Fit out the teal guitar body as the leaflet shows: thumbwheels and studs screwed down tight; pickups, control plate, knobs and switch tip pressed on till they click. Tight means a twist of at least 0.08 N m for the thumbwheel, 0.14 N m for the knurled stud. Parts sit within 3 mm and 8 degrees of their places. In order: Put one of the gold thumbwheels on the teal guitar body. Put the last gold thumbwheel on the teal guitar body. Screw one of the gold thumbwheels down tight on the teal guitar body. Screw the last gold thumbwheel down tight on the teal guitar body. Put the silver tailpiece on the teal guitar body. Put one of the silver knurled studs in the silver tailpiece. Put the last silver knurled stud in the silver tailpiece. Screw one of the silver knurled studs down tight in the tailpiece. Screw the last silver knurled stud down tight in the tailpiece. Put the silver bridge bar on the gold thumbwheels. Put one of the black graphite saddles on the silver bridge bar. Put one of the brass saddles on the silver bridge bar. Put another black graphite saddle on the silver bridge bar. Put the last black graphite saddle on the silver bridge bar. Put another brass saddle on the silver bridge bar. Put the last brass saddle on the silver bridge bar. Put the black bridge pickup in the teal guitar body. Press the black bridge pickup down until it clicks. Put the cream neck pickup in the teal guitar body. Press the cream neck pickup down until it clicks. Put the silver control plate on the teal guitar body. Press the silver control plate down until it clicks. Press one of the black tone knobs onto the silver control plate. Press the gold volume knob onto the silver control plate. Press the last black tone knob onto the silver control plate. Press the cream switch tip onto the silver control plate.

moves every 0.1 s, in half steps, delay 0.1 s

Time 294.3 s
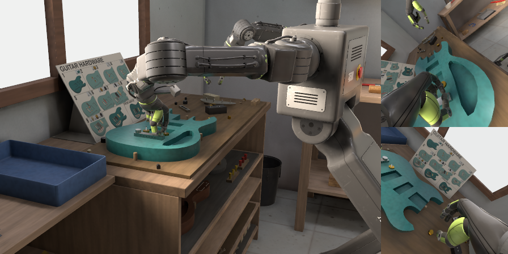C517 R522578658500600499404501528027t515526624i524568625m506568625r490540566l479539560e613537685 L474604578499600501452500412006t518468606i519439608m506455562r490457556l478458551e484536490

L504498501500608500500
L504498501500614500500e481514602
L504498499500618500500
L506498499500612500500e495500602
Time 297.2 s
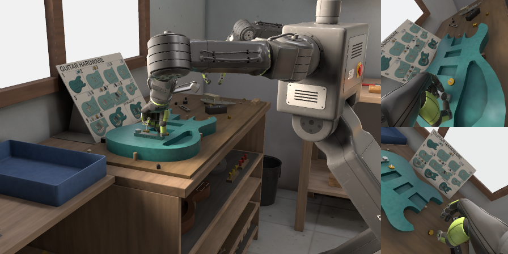C517 R522578658500600499404501528027t515526624i524568625m506568625r490540566l479539560e614536685 L474604577500600500545500411011t517471607i517434608m506457574r490460566l478461559e487531483

L500498500500426500500
L502498500502412500500
L502498500500400502500e473514569
L502498498500390502500
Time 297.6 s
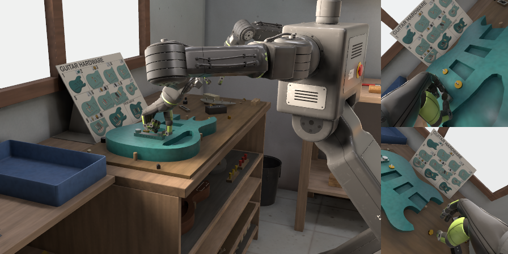C517 R522578658501600499404501528027t515526624i524568625m506568625r490540566l479539560e614536685 L473604576500600501589500454010t517471607i517434608m506457574r490460566l478461559e483535492

L504496499500384500500e476512606
L504498499498382500500
L504498499496384499500e492518608
L506500499496384497500e498486605
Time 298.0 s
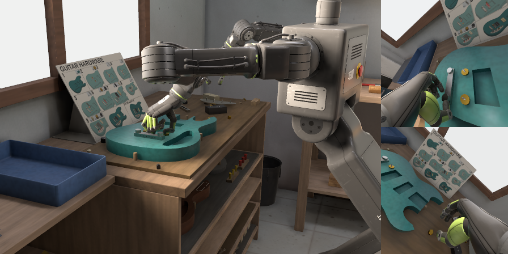C517 R522578658500600499404501528027t515526624i524568625m506568625r490540566l479539560e613537685 L474604576500600501593500537011t517471607i517434608m506457574r490460566l478461559e480539513

Re498498500 L506500499498398500500e504458591
L504496499498422500500e507458570
L502496498498454500500e505476537
L502496498500482500500
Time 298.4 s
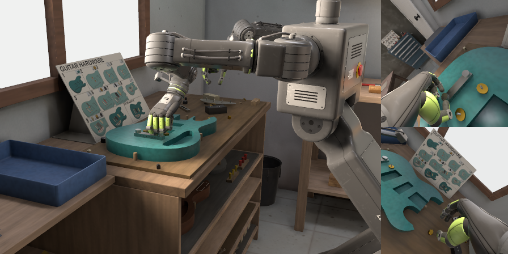C517 R522578658500600499404501528027t515526624i524568625m506568625r490540566l479539560e614536685 L474604577500600500557500582011t517471607i517434608m506457574r490460566l478461559e481531527

hold
hold
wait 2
L500498498t500495499i500505500
hold
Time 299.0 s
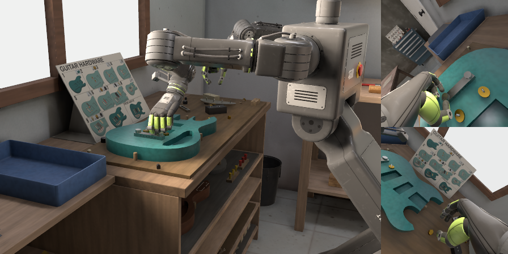C517 R522578658500600499404501528027t515526624i524568625m506568625r490540566l479539560e614536685 L475604577500600500556500583011t517471607i517434608m506457574r490460566l478461559e481531527

Li501505500
Lt501502500i501505500
L500498498500508500500t500501499i500501499
L498500498500542500500t501498499i501503498m500500498r500500498l501500499
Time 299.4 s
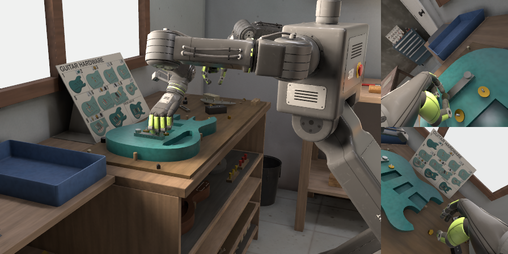C517 R522578658500600499404501528027t515526624i524568625m506568625r490540566l479539560e614536685 L475604577500600500556500583006t517470606i518439608m506457574r490460566l478461559e481531527

L498500498500578500500i500503498m500500497r500500497l501500498e497478463
L498498498500600500500t500497499i500504499m500500497
L498498498500612500500m500500497r500500497l500500498e500472425
L496498497500616500500t499496498i501505498m500500497r500500497l500500498
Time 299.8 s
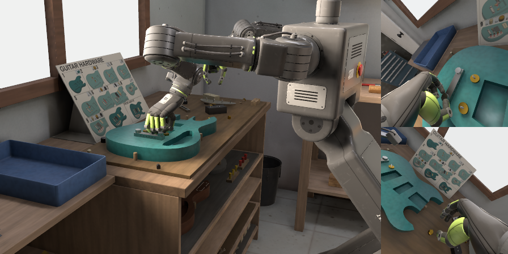C517 R522578658500600499404501528027t515526624i524568625m506568625r490540566l479539560e614536685 L474604577500600500593500537005t518469606i518439608m506457571r490460563l479461557e480526516

L498498498500616500500m500500497l500500498e510484394
L498500498500616500500t499494497i501507497m500500497r500499498l500499498
L498500498500614498500e523490402
L498500498502604498500t500493497i502509496m500500497r500499498l500499498
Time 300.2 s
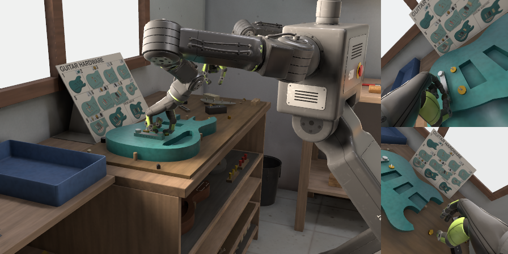C517 R522578658500600499404501528027t515526624i524568625m506568625r490540566l479539560e614536685 L474604577500600499588500452005t518468606i518439608m506456568r490459561l479460555e483523494

L500500498502592498500e518476454
L500500498502576500500t500491496i502510495m500499498r500499497l500499498
L500500498502556500500
L500500498500540500500m500499498l500499498
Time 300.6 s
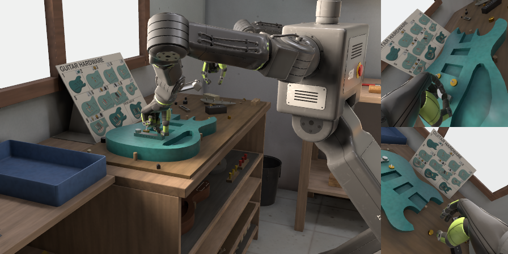C517 R522578658500600499404501528027t515526624i524568625m506568625r490540566l479539560e614536685 L474604577499600500542501409005t518468606i518439608m506456565r490458558l478459553e486517489

L500500498500532500500r499499498
L498500498500532500500e500482516
L498500500500532500500e497516496
L498500500500532500500
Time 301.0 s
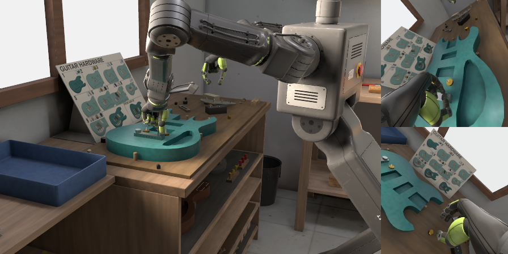C517 R522578658500600499404501528027t515526624i524568625m506568625r490540566l479539560e614536685 L474604577499600500517501401006t519468606i518439608m506455563r490457556l478458551e486514491

L498500500500540500500e496566471
L500500500500552500500e495586473
L500500500500562498500e494588487
L500500500500568498500e488574513
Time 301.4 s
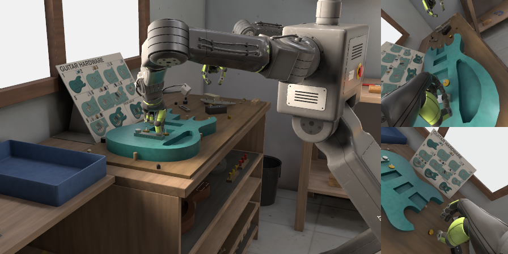C517 R522578658500600499404501528027t515526624i524568625m506568625r490540566l479539560e613537685 L474604578499600500483500401006t519468607i518439608m506455563r490457556l478458551e485530487

L500500500500582498500
L502500500500600498500
L502500500500604498500
L502500500500596498500e485510587
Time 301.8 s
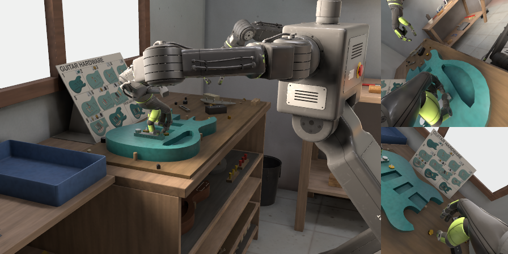C517 R522578658500600499404501528027t515526624i524568625m506568625r490540566l479539560e614536685 L474604578500600501427500432006t519468607i518439608m506455563r490457556l478458551e481538499

L502498500500564500500
L502498500500526500500
Lt498492496
hold
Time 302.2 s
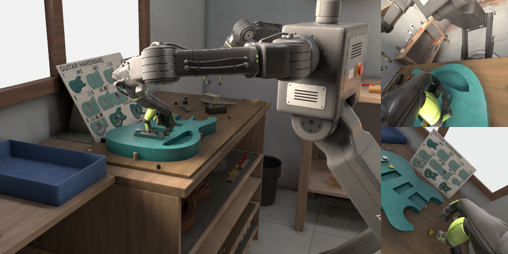C517 R522578658500600499404501528027t515526624i524568625m506568625r490540566l479539560e614536685 L474604578500600502407501464006t519468607i518439608m506455563r490457556l478458551e480538507

Lt498493497i501509496
L500498500500498500500t500497499i501504499
L500500502500492500500t501501500i500499500
L497500504500464500500t501503500i500497500
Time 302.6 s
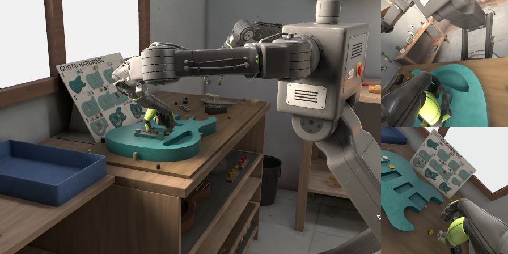C517 R522578658500600499404501528027t515526624i524568625m506568625r490540566l479539560e614536685 L474604578500600502407501463006t518468607i518439608m506455563r490457556l478458551e480538506

L498500502500432500500t500505501i499495500
L499500496500408500500t499504500e514488423
L499496494500396500500t499501500m500501504r500502502l500501501
L501494494500404500500m500501507r500502506l501502505
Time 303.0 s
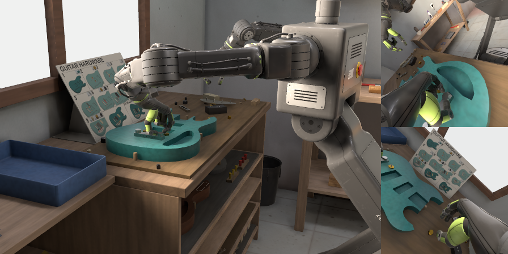C517 R522578658501600499404501528027t515526624i524568625m506568625r490540566l479539560e614536685 L473604578500600500439500421013t519473607i517435608m506455563r490457556l478458551e483536492

L500494498502422500500t499499500m500502507r500500505l500501503e516472458
L500498498502434502500m500500506r500500503l501501506e512460473
L500498498500438502500i500500499m500500504r500500502
L503498496500442500500m500499503r500500502l501501504
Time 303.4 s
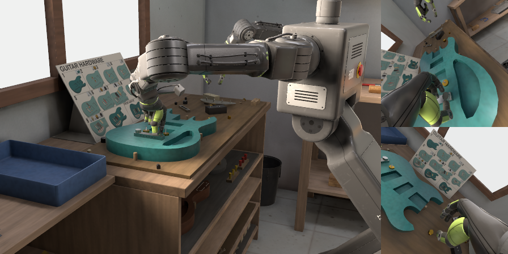C517 R522578658500600499404501528027t515526624i524568625m506568625r490540566l479539560e614536685 L473604577499600500492500400011t518472607i517434608m506457572r490459561l478460556e486529485

L504496499500444498500r500500502e506494487
L504498499500446498500m500500501r500500502e504522486
L500502498502458500500r500500502
L498506500502480502500r500500502e501524494
